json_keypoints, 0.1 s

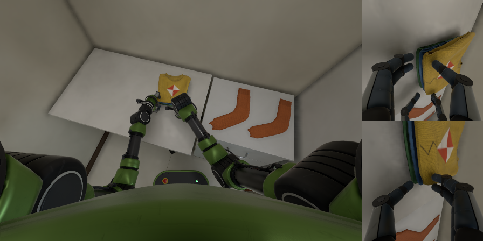R 557 -3 846, 71 -3 -70, 70 -7 71, 36, tips 0 -27 145, 12 26 147, -12 25 146. L 573 138 847, 55 -17 -82, 78 -25 57, 36, tips 0 27 146, 12 -26 147, -12 -26 146. Base. Camera 92 1 1657, 40 0 -91, 0 -100 0
{"right": {"points": [470.9, 0.3, 929.7, 537.2, -1.4, 825.9, 576.0, -5.0, 865.6], "thumb": [0.0, -27.1, 145.5], "index": [11.5, 26.0, 146.8], "middle": [-11.5, 25.3, 146.5]}, "left": {"points": [507.5, 158.1, 945.5, 595.0, 130.6, 863.2, 551.5, 144.5, 831.3], "thumb": [0.0, 27.2, 145.5], "index": [11.5, -25.5, 146.7], "middle": [-11.5, -25.7, 146.5]}, "base": [0.0, 0.0, 0.000]}

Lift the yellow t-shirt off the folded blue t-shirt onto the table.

{"right": {"points": [465.7, -14.8, 940.1, 537.5, -7.4, 840.3, 574.4, -6.1, 882.7], "thumb": [0.0, -27.3, 145.9], "index": [11.5, 26.5, 146.9], "middle": [-11.5, 25.8, 147.2]}, "left": {"points": [507.9, 159.2, 960.2, 595.9, 130.8, 878.8, 552.5, 145.1, 846.2], "thumb": [0.0, 27.4, 145.5], "index": [11.5, -25.8, 146.6], "middle": [-11.5, -26.0, 146.4]}, "base": [0.1, 0.1, 0.000]}
